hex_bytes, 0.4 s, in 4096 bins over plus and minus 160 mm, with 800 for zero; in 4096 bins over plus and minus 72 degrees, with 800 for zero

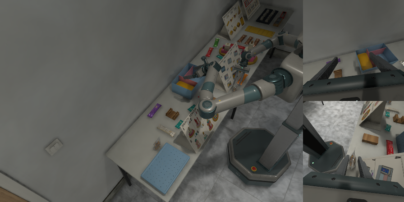R 625 1451 1358, -31 78 -54, -87 0 50, 35. L 190 1174 1254, -54 64 54, 70 -1 71, 128. Base. Camera 1560, -8 76 64, 99 10 0

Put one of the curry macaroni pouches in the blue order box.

800800800800800800B98800800800800800800009800800800
